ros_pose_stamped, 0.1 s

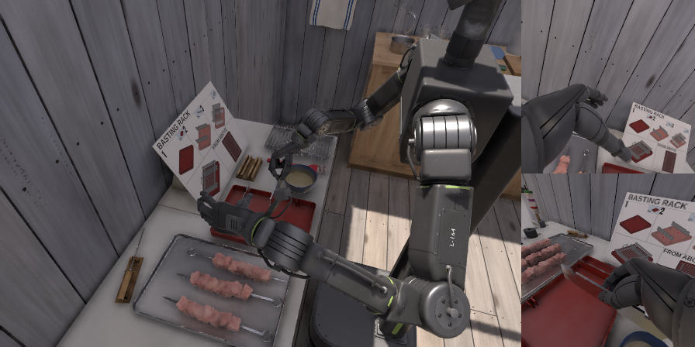R 422 66 140, -13 53 -84, 98 17 -4, 0, tips 14 35 104, 17 48 104, 4 46 101, -8 34 55, -18 33 50. L 470 373 343, 41 -83 -37, -91 -40 -10, 81, tips 13 10 103, 18 -89 104, 3 -90 105, -11 -90 102, -24 -88 86. Base. Camera 260 815 858, 21 -70 -68, -95 -30 1
right_pose: {position: {x: 0.4218, y: 0.0663, z: 0.1401}, orientation: {x: -0.621, y: -0.732, z: -0.166, w: 0.227}}
right_gripper: {position: 0.0000}
right_thumb: {thumb_x: 0.0138, thumb_y: 0.0347, thumb_z: 0.1038}
right_index: {index_x: 0.0175, index_y: 0.0477, index_z: 0.1037}
right_middle: {middle_x: 0.0043, middle_y: 0.0457, middle_z: 0.1006}
right_ring: {ring_x: -0.0084, ring_y: 0.0337, ring_z: 0.0553}
right_little: {little_x: -0.0180, little_y: 0.0329, little_z: 0.0504}
left_pose: {position: {x: 0.4696, y: 0.3726, z: 0.3429}, orientation: {x: 0.678, y: -0.477, z: 0.490, w: 0.269}}
left_gripper: {position: 0.0806}
left_thumb: {thumb_x: 0.0126, thumb_y: 0.0104, thumb_z: 0.1033}
left_index: {index_x: 0.0177, index_y: -0.0890, index_z: 0.1043}
left_middle: {middle_x: 0.0033, middle_y: -0.0895, middle_z: 0.1053}
left_ring: {ring_x: -0.0106, ring_y: -0.0901, ring_z: 0.1021}
left_little: {little_x: -0.0236, little_y: -0.0879, little_z: 0.0857}
base: {forward: 0.0000, left: 0.0000, turn_left: 0.000}

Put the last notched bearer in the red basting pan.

right_pose: {position: {x: 0.3825, y: 0.1101, z: 0.1355}, orientation: {x: -0.613, y: -0.736, z: -0.169, w: 0.231}}
right_thumb: {thumb_x: 0.0147, thumb_y: 0.0444, thumb_z: 0.1003}
right_index: {index_x: 0.0178, index_y: 0.0424, index_z: 0.1017}
right_middle: {middle_x: 0.0038, middle_y: 0.0418, middle_z: 0.0985}
right_ring: {ring_x: -0.0084, ring_y: 0.0337, ring_z: 0.0549}
right_little: {little_x: -0.0178, little_y: 0.0329, little_z: 0.0506}
left_pose: {position: {x: 0.4697, y: 0.3724, z: 0.3429}, orientation: {x: 0.678, y: -0.477, z: 0.490, w: 0.269}}
left_thumb: {thumb_x: 0.0126, thumb_y: 0.0103, thumb_z: 0.1033}
base: {forward: -0.0001, left: 0.0000, turn_left: 0.000}
